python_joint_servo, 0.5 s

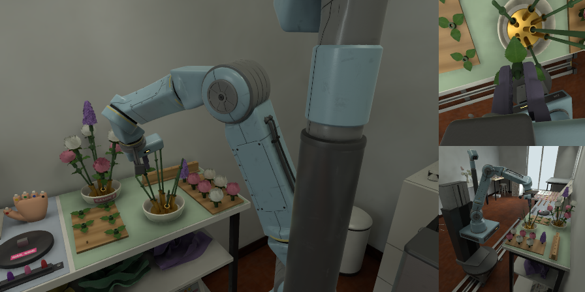R joints -39 17 -17 95 -36 69 13, 537 158 201, 29 -24 -93, -6 -97 23, 13. Torso joints 357. Base. Camera -179 392 534, 76 -55 -35, -59 -81 0
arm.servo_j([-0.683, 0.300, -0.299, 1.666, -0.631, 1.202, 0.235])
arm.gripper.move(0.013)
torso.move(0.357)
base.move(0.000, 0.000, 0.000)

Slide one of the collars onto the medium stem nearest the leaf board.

arm.servo_j([-0.679, 0.304, -0.299, 1.684, -0.625, 1.174, 0.249])
arm.gripper.move(0.028)
